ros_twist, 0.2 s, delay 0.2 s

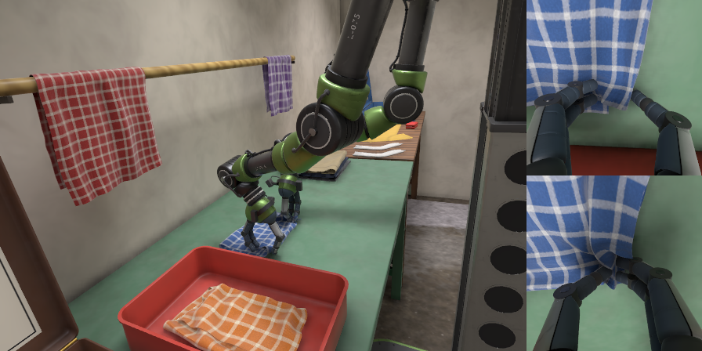R 437 -91 21, 0 -2 -100, 0 -100 2, 2, tips 0 -11 144, 12 10 146, -12 7 145. L 437 102 18, 1 0 -100, -100 1 -1, 46, tips 0 32 145, 12 -31 146, -12 -31 146. Base. Camera 12 793 521, 48 -81 -33, -88 -47 -10

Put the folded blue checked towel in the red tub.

right_twist: {linear: {x: 0.000, y: 0.000, z: 0.000}, angular: {x: 0.00, y: 0.00, z: 0.00}}
right_gripper: {position: 0.000}
right_thumb: {thumb_x: 0.000, thumb_y: 0.000, thumb_z: 0.000}
right_index: {index_x: 0.000, index_y: 0.000, index_z: 0.000}
right_middle: {middle_x: 0.000, middle_y: 0.000, middle_z: 0.000}
left_twist: {linear: {x: 0.015, y: 0.000, z: 0.000}, angular: {x: 0.00, y: 0.00, z: 0.00}}
left_gripper: {position: 0.033}
left_thumb: {thumb_x: 0.000, thumb_y: -0.015, thumb_z: 0.000}
left_index: {index_x: 0.000, index_y: 0.013, index_z: 0.000}
left_middle: {middle_x: 0.000, middle_y: 0.013, middle_z: -0.001}
cmd_vel: {linear: {x: 0.000, y: 0.000}, angular: {z: 0.00}}
